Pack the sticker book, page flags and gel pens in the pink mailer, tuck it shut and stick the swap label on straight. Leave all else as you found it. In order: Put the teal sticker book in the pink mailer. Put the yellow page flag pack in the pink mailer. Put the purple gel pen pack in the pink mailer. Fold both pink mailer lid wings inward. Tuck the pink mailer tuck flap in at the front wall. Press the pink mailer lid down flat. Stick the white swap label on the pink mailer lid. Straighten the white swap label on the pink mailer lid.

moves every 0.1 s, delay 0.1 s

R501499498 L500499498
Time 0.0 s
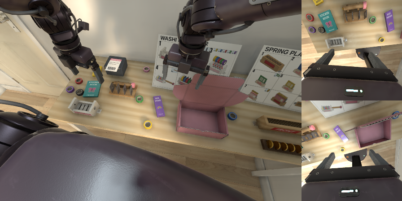C558 R528593323500600500592500462110e559492253 L440596332500600500592500462110e394509274 E523557

E490499
E465498
L501499499 E437496
R500500499 E419495
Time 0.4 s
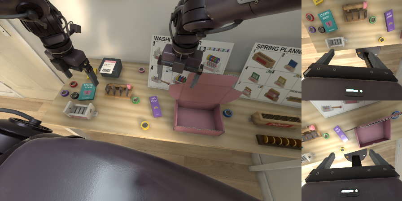C558 R520593324500600500595500469110e557492258 L432597326500600500595500469110e391509265 E518557

E424495
E449497
hold
hold
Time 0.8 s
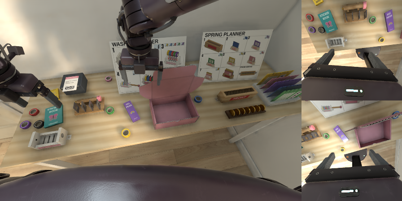C557 R492594326500600500600500498110e546492273 L407597302500600500600500498110e385509232 E501556

hold
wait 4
L500499499
L497499500501499500500
L494499501503497500500
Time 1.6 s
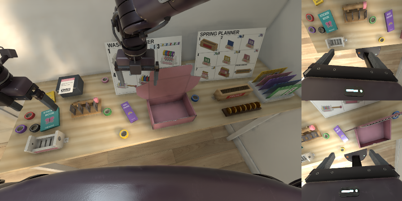C557 R490594326500600500600500500110e545492274 L405597300500600500600500500110e385509230 E500556

L490498502504496499500
L486499503504495499500
L483500503505493499500
L481501503505492499500e492514490
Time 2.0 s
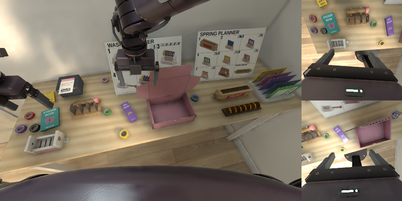C557 R490594326500600500600500500110e545492274 L400597302501600505600498506110e383511226 E500556

L478502504506492499500e490518490
L476504504506492498500e491519489
L475506503506491498500e491521489
L476509503506491498500e490524491
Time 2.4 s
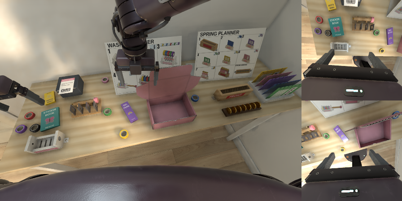C557 R490594326500600500600500500110e545492274 L390598304503599514598494518110e380519220 E500556

L477512503505491498500e490525493
L478515503505492498500e491527495
L480518504504493499500e491528497
L482520505503493499500e491528501
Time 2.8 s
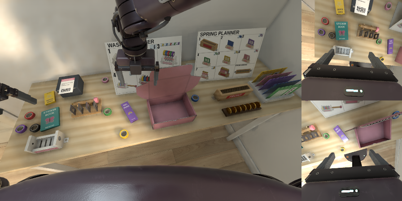C557 R490594326500600500600500500110e546492274 L379604306505597523595488530110e376530216 E500556

L485521505502494499500e492527505
L488522506502496500500e493527507
L490522507501497500500e494524510
L492521508500497501500e495521513
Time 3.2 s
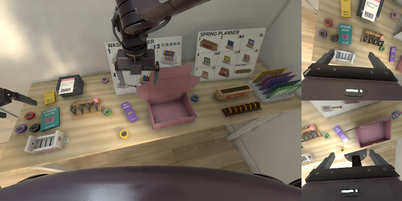C557 R490594326500600500600500500110e546492274 L372614309504596526591486538110e373542217 E500556

L493520509500498502500e495522513
L494518509500499503500e496519514
L495515510499500503500e496513516
L495514509498500504500e497509517
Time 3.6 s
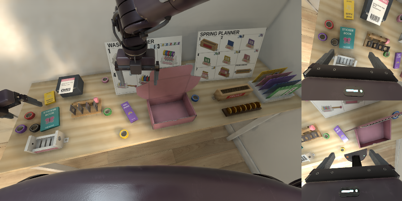C557 R490594326500600500600500500110e546492273 L368623313501596526590488541110e371550221 E500556

L495511508499500504500e498508515
Re498502500 L495508507499501504500e499507513
L495505506499501504500e499505513
Re497501501 L496504505499500504500e499503512
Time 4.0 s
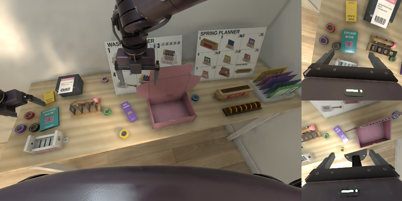C557 R490593325500600500600500500110e546492273 L365628317496597524591494540110e370553227 E500556

L497503504499501504500
L497501503
L498501501500500502500
hold
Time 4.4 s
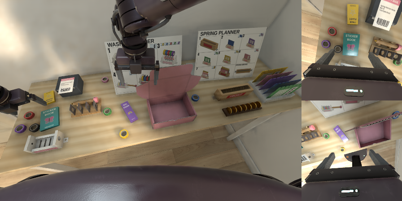C557 R490593325500600500600500500110e546492273 L363630320492597522592499539110e370554231 E500556

hold
hold
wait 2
L502498499
hold
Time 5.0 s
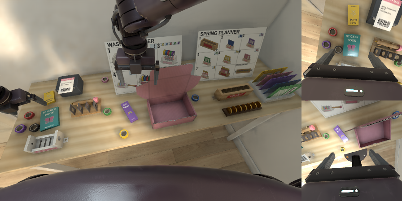C557 R490593325500600500600500500110e546492273 L363630320490597522592500540110e370554231 E500556

L501498498
hold
hold
L500510502
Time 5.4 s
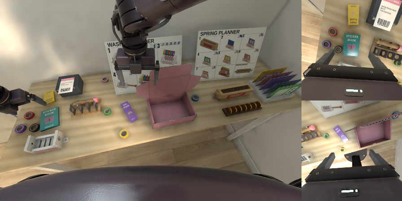C557 R490593325500600500600500500110e546492273 L363630320490597523592500540110e370554231 E500556

L499522505
L498535508499501500500
L496543510
L497539509
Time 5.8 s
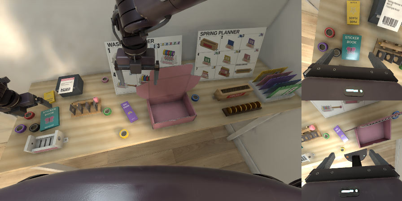C557 R490593326500600500600500500110e545492273 L362642323491597521592500539110e370555235 E500556

L498527506
L500513502
hold
hold
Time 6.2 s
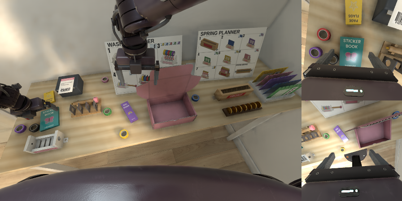C557 R490593325500600500600500500110e546492273 L361653325491597521592500539110e371557241 E500556

hold
L500506501
L499513502
L500515501
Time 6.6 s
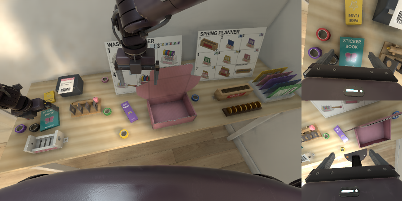C557 R490593325500600500600500500110e546492273 L361655326491597522592500539110e371557242 E500556

L500514500
L500512499501499500500
L501510499501499500471
L501506499
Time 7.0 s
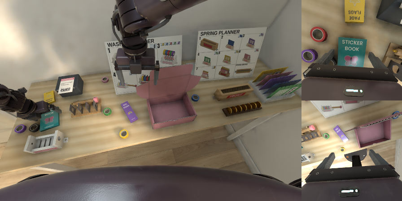C557 R490593325500600500600500500110e546492273 L360661326491597522592500540110e371558244 E500556

L501502500
hold
L501499499
hold
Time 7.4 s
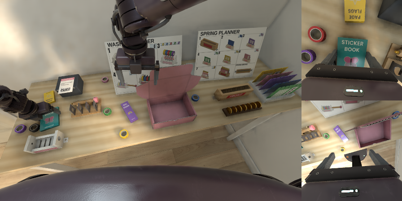C557 R490593325500600500600500500110e546492273 L360663326491597522592500540090e371559245 E500556

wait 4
R502499499500501500500
R503498500501504501500
R505497501501507501500
R506497501500509501500
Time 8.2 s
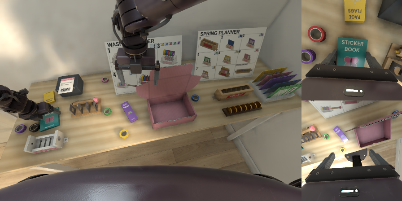C557 R490593326500600500600500497110e546492273 L360663326491597522592500540089e371559245 E500556

R507496501500511501500
R508496502501514501500
R509495503501516502500e506499500
R511495503501518502500
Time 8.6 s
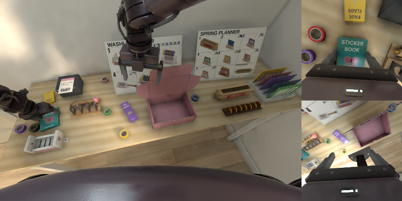C557 R493591327499600501598502480110e550491273 L360663326491597522592500540089e371559245 E500556

R513494504501521502500
R514493504501524502500
R515493504501526503500e514500500
R516494504501528503500e515500500
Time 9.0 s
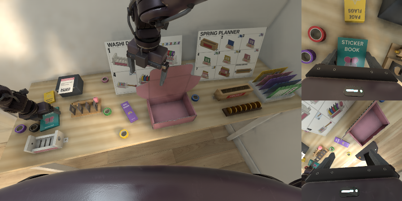C557 R498589329496600503586505450110e556491273 L360663326491597522592500540089e371559245 E500556

R518494504501529504500e516501500
R519494504500531504500e518501500
R520493504500533504500e519502500
R521494503499535504500e520503500
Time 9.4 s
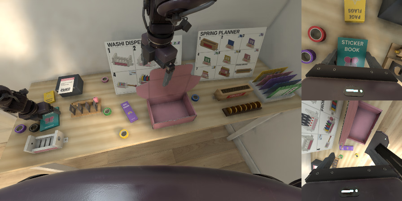C557 R505586331493599507555510417110e564490272 L360663326491597522592500540089e371559245 E500556

R523495502499536505500e521503499
R524495502499537505500e522504498
R524495501498539506500e522505498
R524496500498540506500e523506498
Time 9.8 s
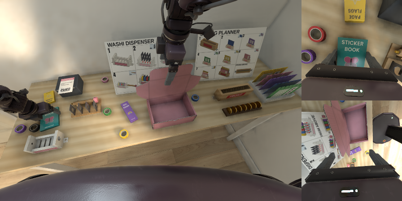C557 R515584333490599510502510401110e575492271 L360663326491597522592500540089e371559245 E500556

R525498499498541506500e523507497
R526498498497541506500e523508497
R526498498497541507500e523509496
R525500497497542507500e523510495
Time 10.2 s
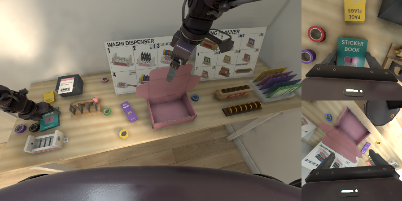C557 R525583333488598513442504419110e586495269 L360663326491597522592500540089e371559245 E500556

R526501495496543507500e523511495
R526501494496543507500e523512494
R525502494496542507500e522512494
R524503493495542508500e522513493
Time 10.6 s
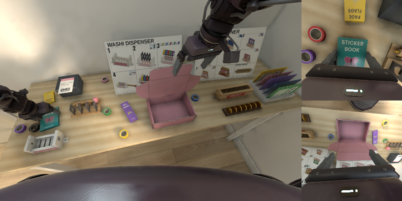C557 R536583332487598516405492471110e598500265 L360663326491597522592500540089e371559245 E500556

R524504492495542508500
R523505491495541507500
R522505490495540507500
R521506490495540508500
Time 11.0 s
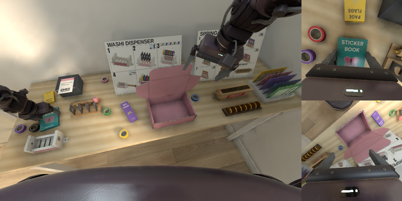C557 R546585329486597518408480535110e608507261 L360663326491597522592500540089e371559245 E500556

R520506489495539508500
R519506489495537507500
R517507489495536507500
R516507489496535507500
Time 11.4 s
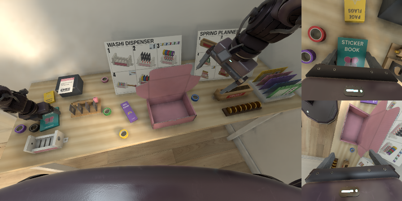C557 R555588325486597519448476582110e617515257 L360663326491597522592500540089e371559245 E500556

R516507488496534506500
R515507489495533506500
R513507489495531506500e508512492
R512507489496529506500e507512492
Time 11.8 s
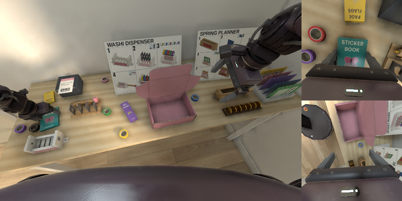C557 R561592320486597520499479598110e623523253 L360663326491597522592500540089e371559245 E500556

R511507489496527506500
R510506490496525505500
R509506490496524504500
R508506491497522504500
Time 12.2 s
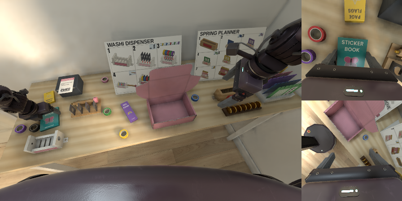C557 R566595316486597520541487590110e627530249 L360663326491597522592500540089e371559245 E500556

R507505492498520504500
R506505492497518504500
R505504493498515503500
R505503494498513503500
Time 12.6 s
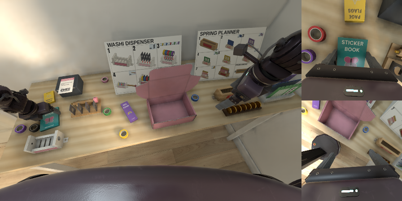C557 R569597313486597520568495573110e629536246 L360663326491597522592500540089e371559245 E500556

R504503495498511503500
R503503495499509502500
R503502496499507501500
R502500497499504501500
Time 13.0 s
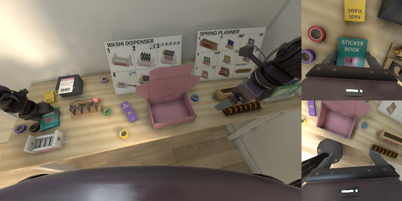C557 R570599311486597520580499560110e630540244 L360663326491597522592500540089e371559245 E500556

R501500498500502500500
hold
hold
hold
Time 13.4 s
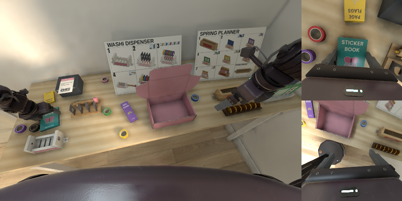C557 R571599310487597520583500556110e630540244 L360663326491597522592500540089e371559245 E500556

hold
hold
R502499498
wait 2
R501501499500500500460 L500497499
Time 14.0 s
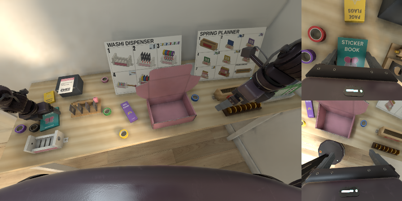C557 R571599310487597520583500556110e630541244 L360663326491597522592500540089e371559245 E500556

R500507504500500500460 L501486498
R499515510500500501460 L502473498
R497525516500500501462e495495516 L502457496
R496532522e494496523 L504444496
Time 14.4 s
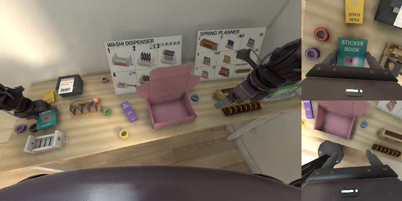C557 R570604314486597520583500556083e630540245 L360655326491597522592500540089e370558243 E500556

R495535525e493497527 L512441499
R496535524e492500527 L524447504499501500500
R497528519e494506522 L540464511499504500500
R498519513e496507515 L554481518499507500500
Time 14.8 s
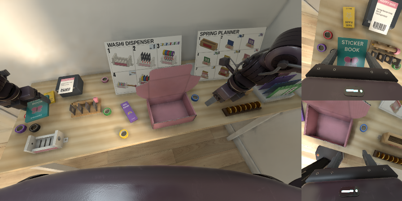C557 R568619324486597519583501556067e627539256 L367631327491597523592500539089e370555238 E500556

R499509506e497505509 L560492520500507500500
Re499501503 L561497520500506500500
L561498520500506500500
L560497521500507500500e513499544
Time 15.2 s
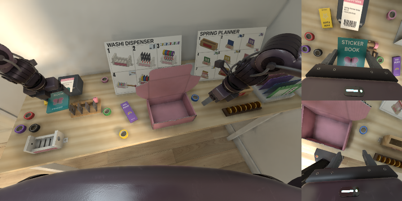C557 R567623327486597520583500556067e626541259 L393628336493597523596500529089e371555250 E500556

L560498521500507500500e517496545
Re499499502 L561498521500506499500e522489545
L561498520500506499500e527484546
L559497521501506500500e531485545
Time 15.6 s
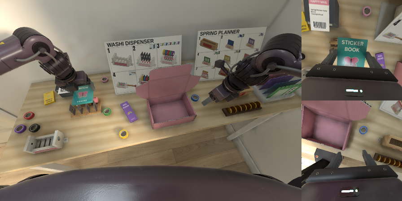C557 R567623327486597520583500556067e626540259 L420628346495597523598500519089e379553269 E500556

L559497520501506500500e535490543
L559498520500506500500e538494540
L559498521500506500500e543494538
L560497521500506499500e548490535
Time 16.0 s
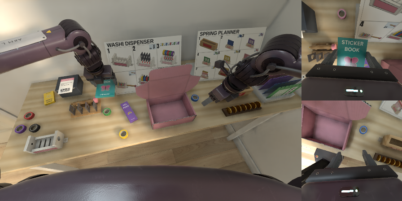C557 R567623327486597520583500556067e626541259 L446628355497597523599500510089e393548287 E500556

L559497520501506500500e551492531
L558497520501506500500e553498527
L557498520500506499500e555502523
L554498519501506499500e555502518
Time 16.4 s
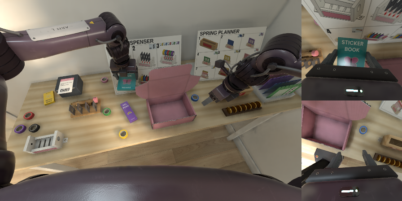C557 R567623326486597520583500556067e625540259 L473627365499597523600500501089e415545301 E500556

L543498514501505500500e546500511
L529498509501503500500
L514498504
hold
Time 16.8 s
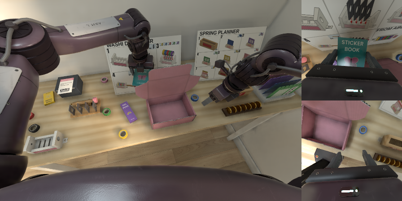C557 R567623326486597520583501556067e625540259 L490626371501597524600501495089e434545306 E500556

L498499499
hold
hold
hold
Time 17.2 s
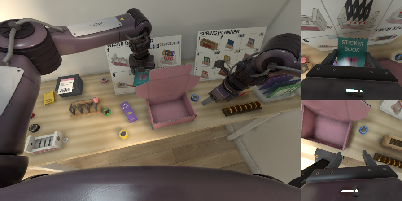C557 R567623326486597520583500556067e625540259 L490626371501597524600500495089e435545306 E500556

R499499499 L498499499
L497500498
L497500498
hold
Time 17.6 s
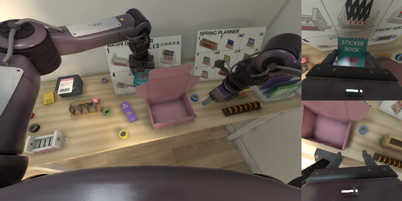C557 R567623326486597520583500556067e625540259 L490627371501597524600500495089e435545306 E500556

hold
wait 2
B498499500
B496497499
L499498498 B494495499
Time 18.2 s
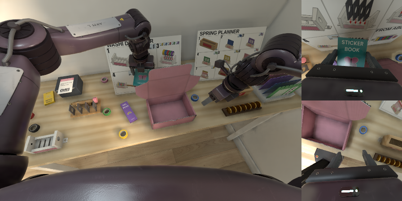C557 R567623326486597520583501556067e625540259 L490627371501597524600500495089e435545306 E500556

B493495499
B493495499
B493495499
B494495499
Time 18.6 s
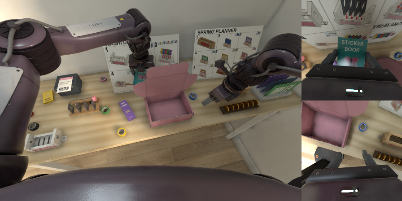C557 R567623326486597520583500556067e625540259 L490626371501597524600500495089e434545306 E500556

R498499499 B495496499
B496497499
hold
hold
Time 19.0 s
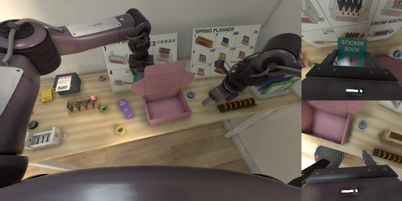C557 R566623326486597520583501556067e625540259 L490627371501597524600500495089e434545306 E500556

hold
hold
B499499500
hold
